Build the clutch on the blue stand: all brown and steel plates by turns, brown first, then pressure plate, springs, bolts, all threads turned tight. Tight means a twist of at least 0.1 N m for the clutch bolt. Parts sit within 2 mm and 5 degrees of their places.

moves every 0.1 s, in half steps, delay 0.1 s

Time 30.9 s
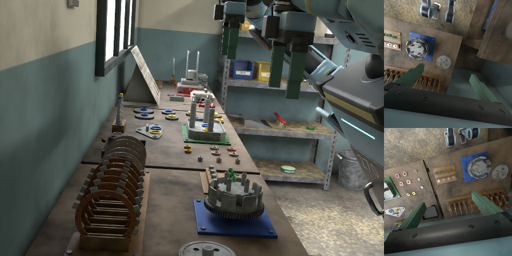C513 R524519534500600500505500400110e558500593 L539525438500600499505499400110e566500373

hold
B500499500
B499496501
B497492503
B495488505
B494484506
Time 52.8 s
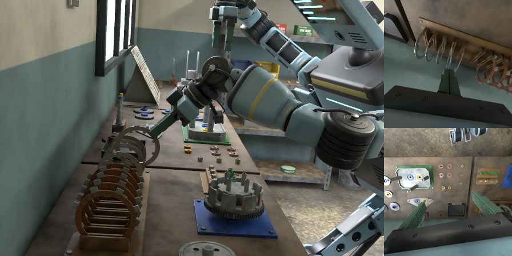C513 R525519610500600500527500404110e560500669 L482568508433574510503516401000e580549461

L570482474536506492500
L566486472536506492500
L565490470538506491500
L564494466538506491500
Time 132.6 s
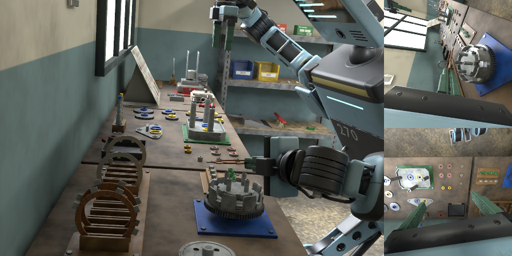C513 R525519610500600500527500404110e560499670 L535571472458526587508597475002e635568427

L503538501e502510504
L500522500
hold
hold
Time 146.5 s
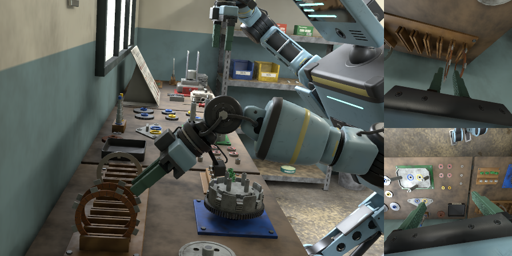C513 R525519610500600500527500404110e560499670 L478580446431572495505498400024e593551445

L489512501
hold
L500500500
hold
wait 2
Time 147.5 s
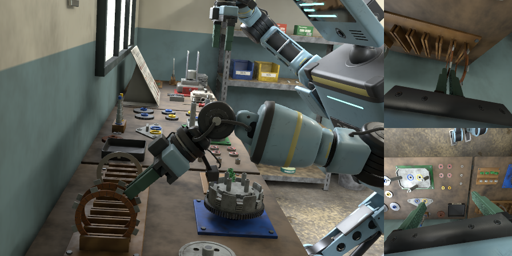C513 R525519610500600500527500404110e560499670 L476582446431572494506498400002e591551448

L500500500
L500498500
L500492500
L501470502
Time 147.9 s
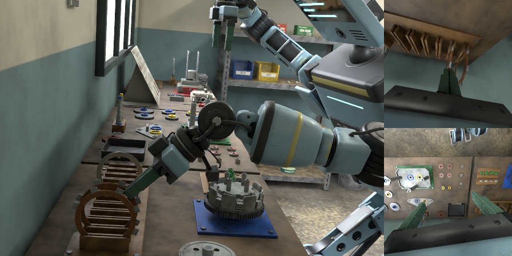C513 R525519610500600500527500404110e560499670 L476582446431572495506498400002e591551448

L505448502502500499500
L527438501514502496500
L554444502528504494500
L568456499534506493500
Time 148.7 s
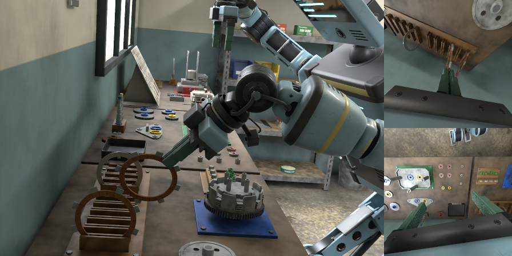C513 R525519610500600500527500404110e560499670 L494565447437574522503530405002e601548438

L565490516538506491500
L563492522538506491500
L558496526538506491500
L557498529536508492500
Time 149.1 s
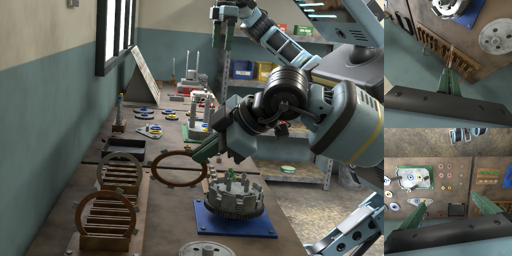C513 R525519610500600500527500404110e560499670 L506563450441570541502552415002e611550432

L556500531536508492500
L555504532538506491500
L551506534538506491500
L549508535536506492500
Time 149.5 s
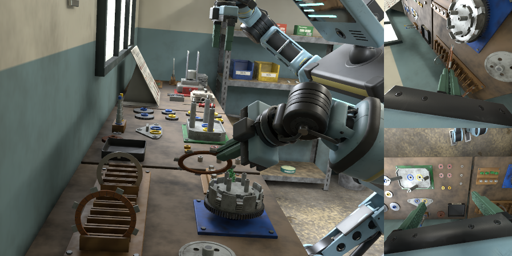C513 R525519610500600500527500404110e560499670 L520563458448557564502575434002e620556428

L546510534536506492500e540522490
L543514535538506491500e537522494
L541518536537508489500
L538524535535506490500
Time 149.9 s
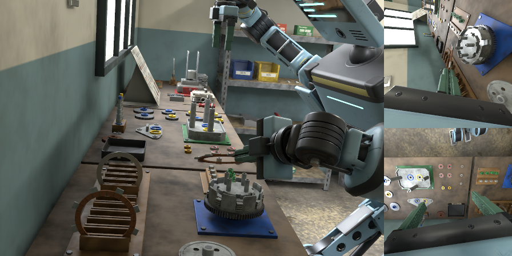C513 R525519610500600500527500404110e560499670 L529565466454540579505590457002e628561426

L534532535533506491500
L526544528526504495500
L517554518518502496500
L507548510510502498500
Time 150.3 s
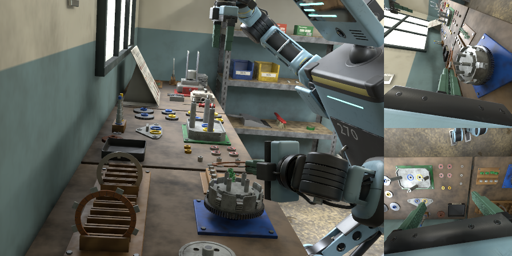C513 R525519610500600500527500404110e560499670 L535572472458526587508597476002e635568427

L502538504
L500522500
L500510500
hold
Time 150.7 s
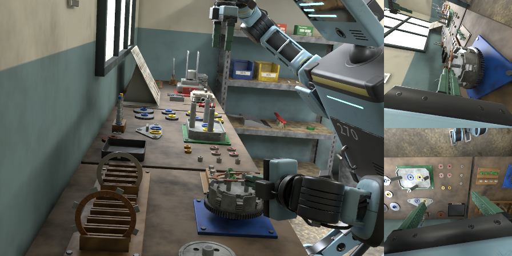C513 R525519610500600500527500404110e560499670 L536580473459522589509598480002e636572429

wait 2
L499508498
L499516498
L500520500
L500518500
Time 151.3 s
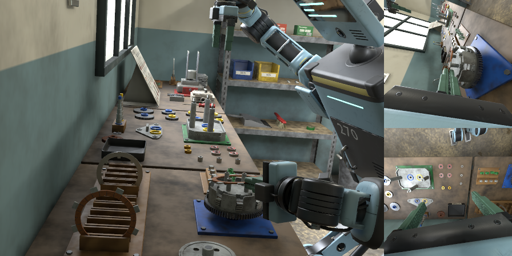C513 R525519610500600500527500404110e560499670 L536582473459522588509597480002e636573429

L500514500e499498498
L500510500
L500504500498500501500
hold
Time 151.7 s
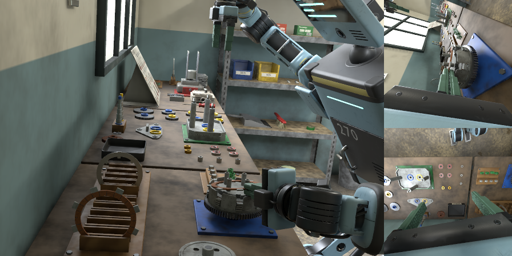C513 R525519610500600500527500404110e560499670 L536585473459522588509597480002e636573429

hold
hold
L500500500500500500510
L500500500500500500507
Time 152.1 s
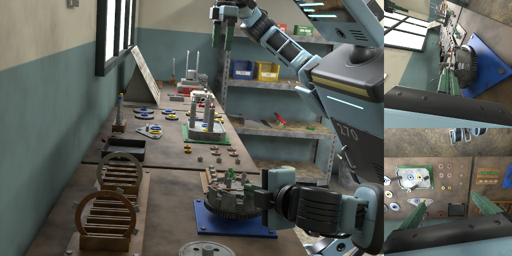C513 R525519610500600500527500404110e560499670 L536585473459523588509597479002e636573429

hold
hold
L501498493
L507496481
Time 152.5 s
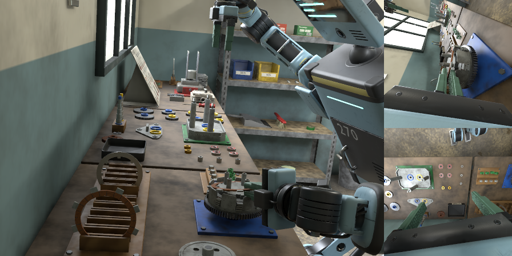C513 R525519610500600500527500404110e560499670 L537585473459523588509597479007e636573429

L511478475500500500517
L510448480
L499426494493498503500
L483420510481494507500
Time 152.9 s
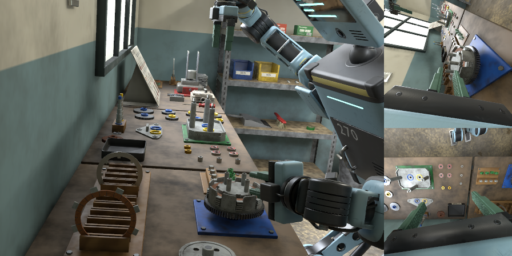C513 R525519610500600500527500404110e560499670 L538577469459523588509597479024e637571427

L468430526471490509500
L459448535468490512500
L456464538466490513500
L454474539466488513500
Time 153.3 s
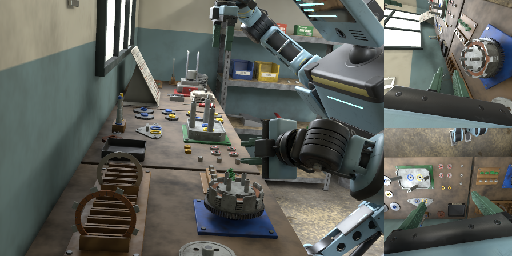C513 R525519610500600500527500404110e560499670 L531564475451537579504591459024e633564426

L456478538467488515500
L456484538467490515500e461476507
L455486536465490514500e456472509
L452488535465490514500e453476513
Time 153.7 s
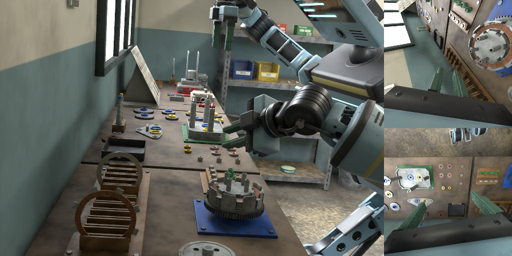C513 R525519610500600500527500404110e560499670 L521560482441550563499578438024e624559427

L454492534467490515500
L453496533467490515500
L453500533467490515500
L453504533466490516500
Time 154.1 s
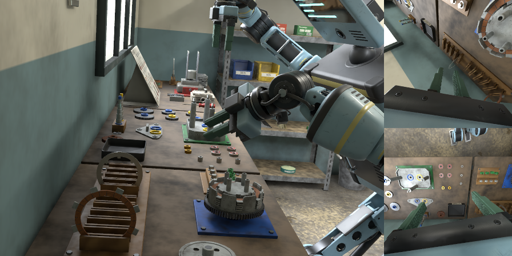C513 R525519610500600500527500404110e560499670 L510558489431557545497560420024e614554431

L454510530465490514500
L453516526466490513500
L452526525467490515500
L453538522466490516500
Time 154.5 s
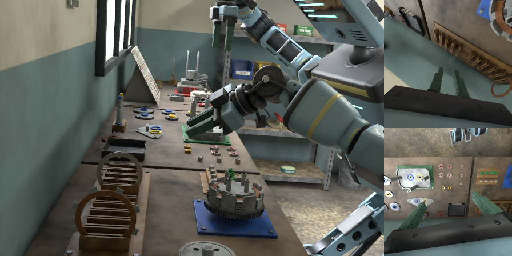C513 R525519610500600500527500404110e560499670 L500561496423558525498537407024e603553437

L452548520466490516500
L451560518467490515500e465522538
L451568514469490514500e467526542
L452568511471492513500e469530543
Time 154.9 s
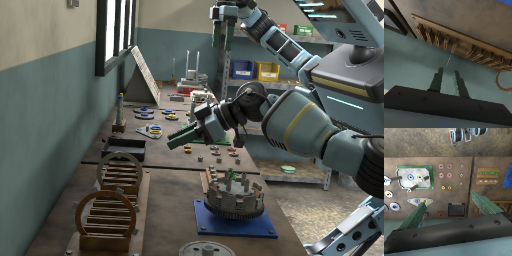C513 R525519610500600500527500404110e560499670 L490572500415553506502513401024e594556445

L451558507476494511500
L449546504485494507500
L453534500493496503500
L462524498
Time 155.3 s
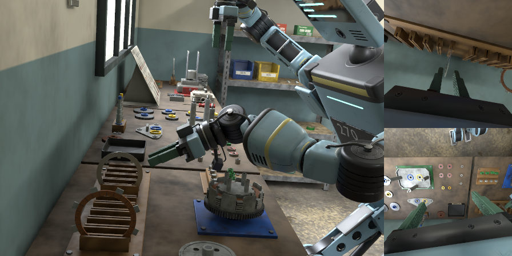C513 R525519610500600500527500404110e560499670 L479584501412548494506498400024e588562455

L474514497
L488506499
hold
L500500500
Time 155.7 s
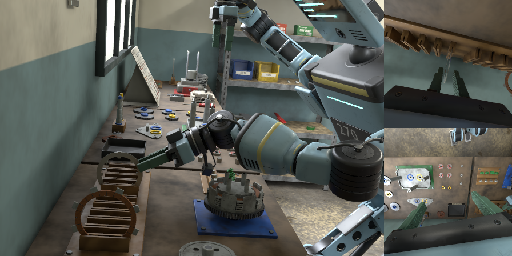C513 R525519610500600500527500404110e560499670 L475586501412547494506498400024e585563459

hold
hold
hold
L499500503500500500476
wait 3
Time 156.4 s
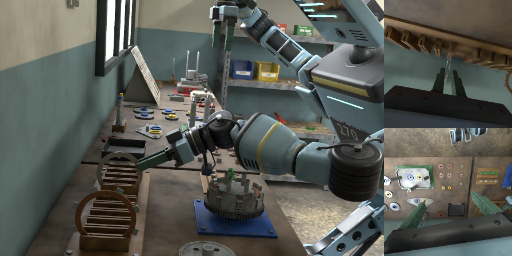C513 R525519610500600500527500404110e560499670 L475586501412547494506498400009e585563459

hold
L500498500
L500492500
L500470500
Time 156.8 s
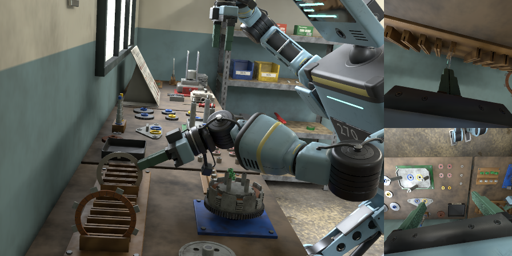C513 R525519610500600500527500404110e560499670 L475586501412548494506498400000e585563459

L504446500e498468490
L527436496512502497500
L549440493524506491500
L563452488531510486500
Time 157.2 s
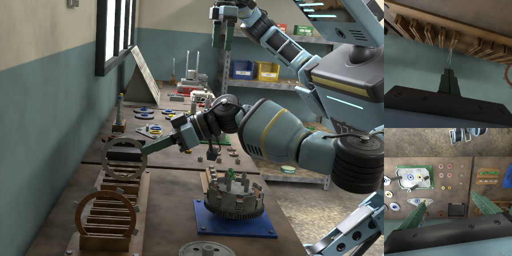C513 R525519611500600500527500404110e560499670 L478575501413549497505503400000e585558456

L566462489533510485500
L565470488534510487500
L563476484534510487500
L561480480535510486500e554494451
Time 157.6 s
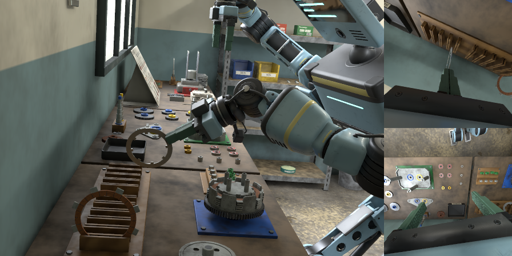C513 R525519610500600500527500404110e560499670 L490568499418556514500524403000e594556445

L559484479535512486500
L557486476534512487500
L554490475534512487500
L554494475534510487500
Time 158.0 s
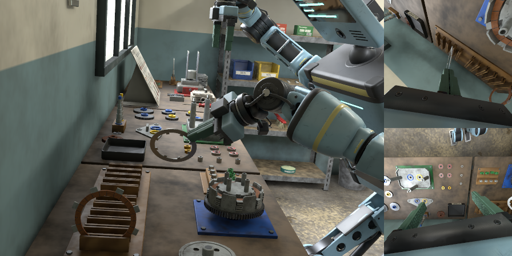C513 R525519610500600500527500404110e560499670 L504564494426557537496550414000e606555436

L553496471534510487500
L550498470534512487500
L548502471534512487500
L546504472534510487500
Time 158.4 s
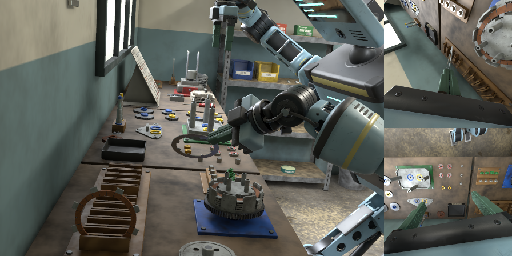C513 R525519610500600500527500404110e560499670 L516564488436552556495571429000e618557429

L546504470532510488500
L544506471532512488500
L540510473534512487500
L537514470533510485500e531514495
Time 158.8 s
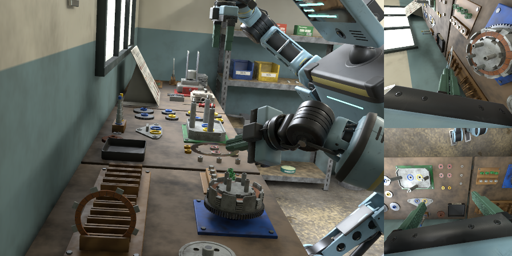C513 R525519610500600500527500404110e560499670 L526565482445542572498586449000e628561427

L535516471533510485500e527512496
L533518471533510485500
L531526472532510488500
L523542478524508491500
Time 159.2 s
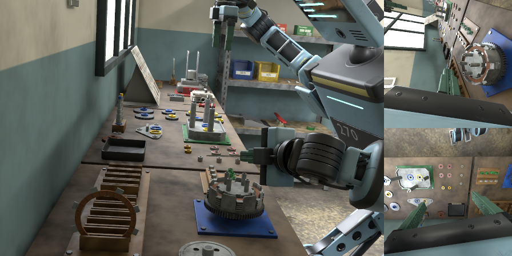C513 R525519610500600500527500404110e560499670 L533568477454530583504595468000e634564426

L516552486516506492500
L506548495509504496500
L501536497
L500522500
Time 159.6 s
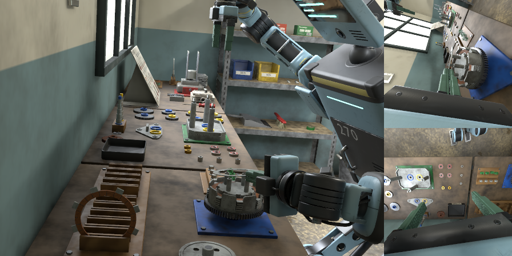C513 R525519610500600500527500404110e560499670 L536577473459520589508598481000e636570428

hold
L500502500
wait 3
L498508501
L496516502502498499500
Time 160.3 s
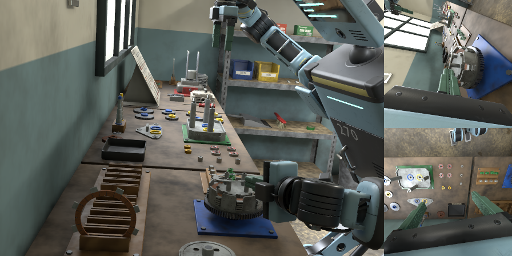C513 R525519610500600500527500404110e560499670 L536580473459520589508598481000e636572428

L498520501
L500516500
L500512500
L498510501
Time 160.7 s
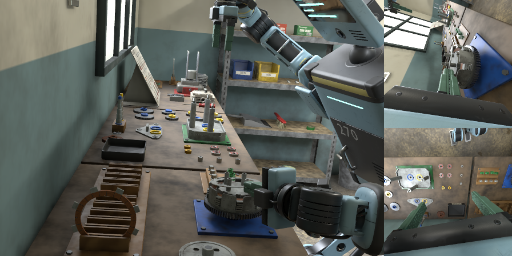C513 R525519610500600500527500404110e560499670 L536584473458520589508598482000e636573429

hold
hold
hold
L499502503499500498510
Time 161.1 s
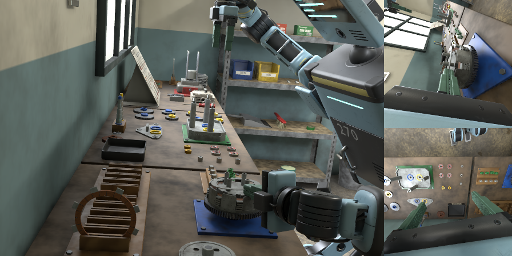C513 R525519610500600500527500404110e560499670 L536585473459519589508598482000e636574429

L499502503499500498508
hold
hold
L499502498
L506498489
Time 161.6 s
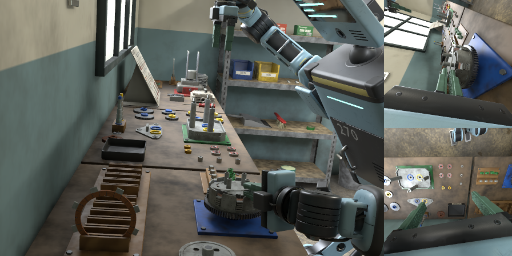C513 R525519610500600500527500404110e560499670 L536585473459520589509598482006e636574429

L510490478498500501518
L512464474e511472486
L507434481494500501500
L492420482483498501500
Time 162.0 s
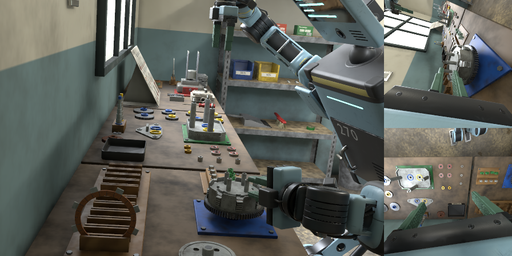C513 R525519610500600500527500404110e560499670 L538580469459521589509598481024e637571428

L474422477470496503500
L460438476465494505500
L454458477463494506500
L451470474462494509500
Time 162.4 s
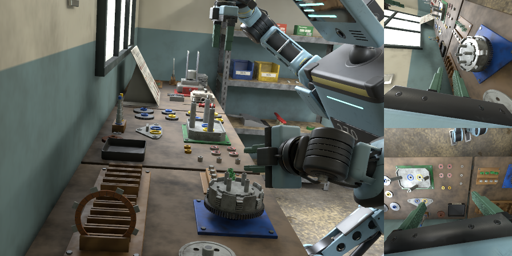C513 R525519610500600500527500404110e560499670 L532565464455538581507592461024e633562426

L449474471462494509500
L449478466462494509500
L449484462462494509500
L449486457462494509500
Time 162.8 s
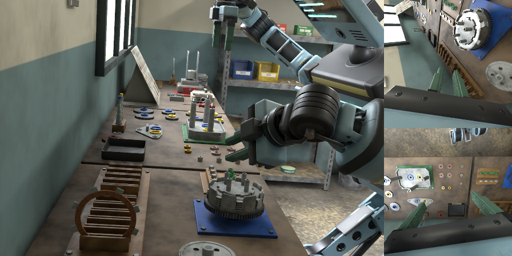C513 R525519610500600500527500404110e560499670 L521560457450556566504577437024e622555427

L449488457462494509500e464464512
L449490457460494510500
L449494456461494511500
L448502458463494511500
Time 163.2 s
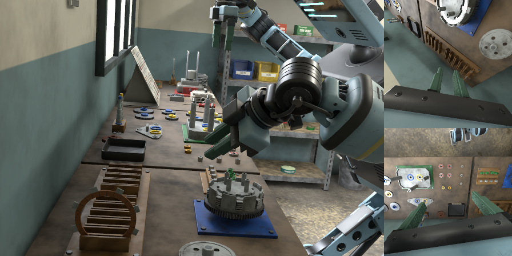C513 R525519610500600500527500404110e560499670 L510557448444569546502557418024e614548430

L447510463462494509500
L446518470462494509500
L444526475463494511500
L443540482463494511500
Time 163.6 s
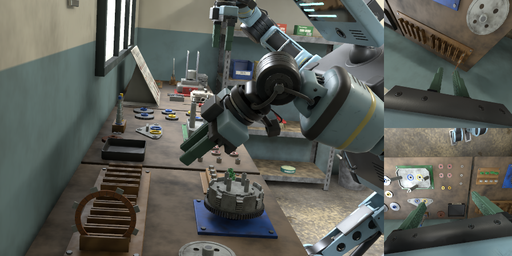C513 R525519610500600500527500404110e560499670 L499560440438575524503532405024e606545434

L441550488463494511500
L442558494465494510500
L445560495468496508500e470514525
L450556497478498506500e466508527
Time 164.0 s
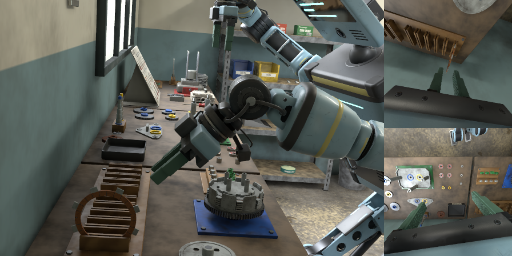C513 R525519610500600500527500404110e560499670 L487571438432574501505506400024e600547439

L454548497488498503500
L463540497
L472532497498498501500
L484516499
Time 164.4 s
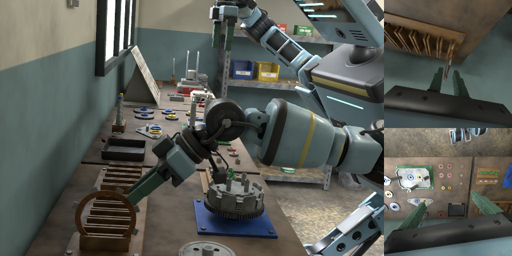C513 R525519610500600500527500404110e560499670 L478581437431572495505498400024e593549445

hold
L498500501
hold
hold
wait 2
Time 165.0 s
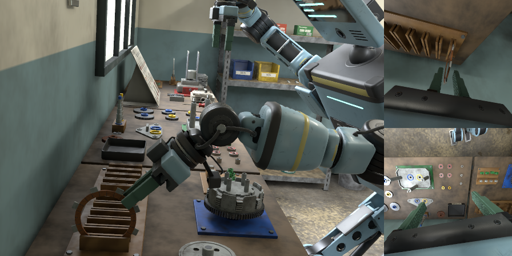C513 R525519610500600500527500404110e560499670 L476582437431572494506498400024e591550448

L500502500502502499476
hold
L500502500500500500500
L500500500
hold
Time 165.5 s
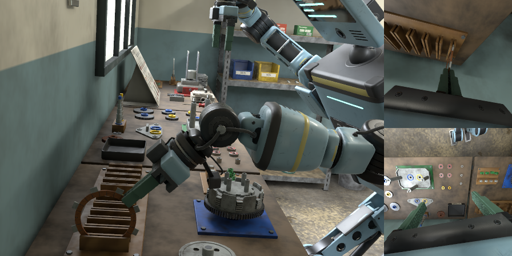C513 R525519610500600500527500404110e560499670 L476582437431572496505499400003e591550448

L500498500
L500492500
L500468500
L504446500502500499500
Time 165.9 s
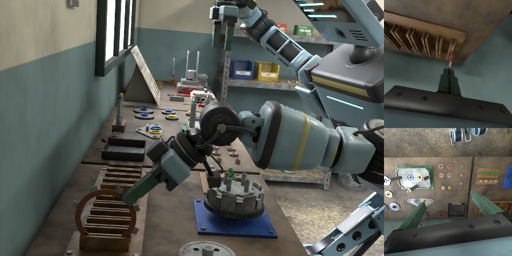C513 R525519610500600500527500404110e560499670 L476582437431572495505498400002e591550448

L529438502514502498500
L554444502528504494500
L569460501536506492500
L572472504538506491500
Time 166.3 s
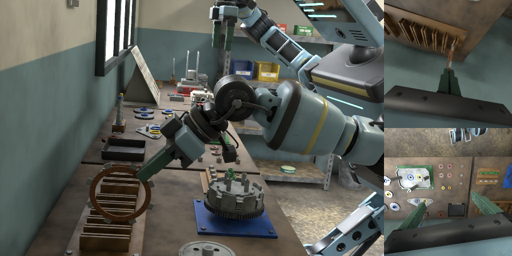C513 R525519610500600500527500404110e560499670 L484569437433574506504511401002e594546444

L571480507538506491500
L568482513538508491500
L567486520538508491500e546508470
L565490525538506491500
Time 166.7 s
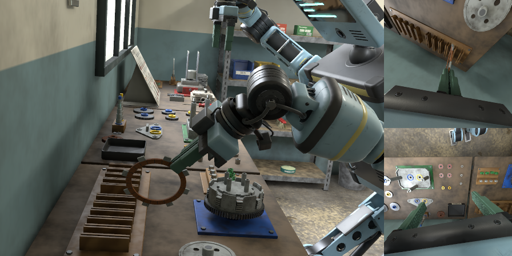C513 R525519610500600500527500404110e560499670 L497565439437573526502535406002e604547436

L563494530538506491500
L559496537539508493500
L558498539539508493500
L556502540538508491500
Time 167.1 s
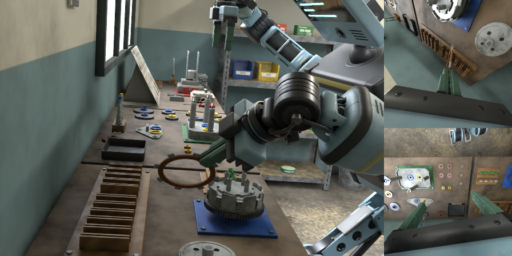C513 R525519610500600500527500404110e560499670 L511563446443565550500562421002e613551431

L553504544538508491500
L551506544538506491500
L550508545538506491500e543524489
L545510545538506491500e540522490
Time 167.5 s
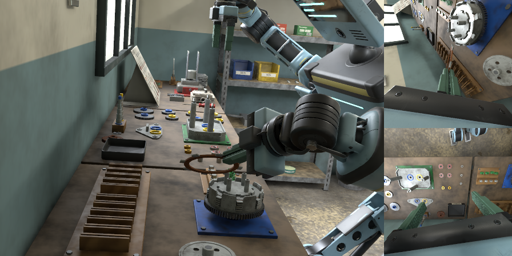C513 R525519610500600500527500404110e560499670 L522563456449551569502581441002e622557428

L542514547538506491500
L540520548538508491500
L538524549536508492500
L535530548534506493500
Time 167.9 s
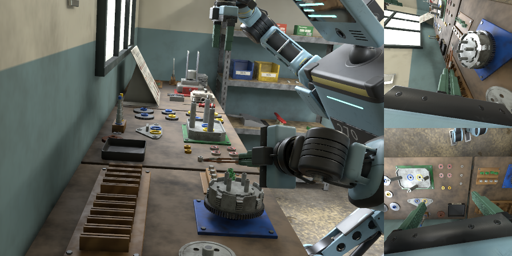C513 R525519610500600500527500404110e560499670 L531567466455533583505594465002e630563426

L527544538528504494500
L518554525518504496500
L507550510510502498500
L501538502
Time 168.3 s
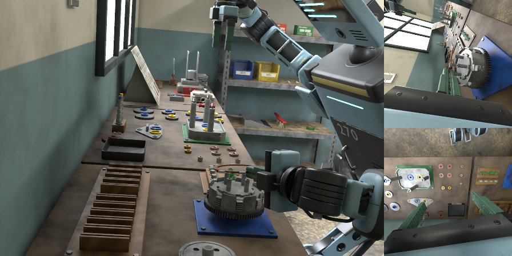C513 R525519610500600500527500404110e560499670 L537576473459519589507598482002e636571428

L500522500
L500508500
L500502500
L500502500
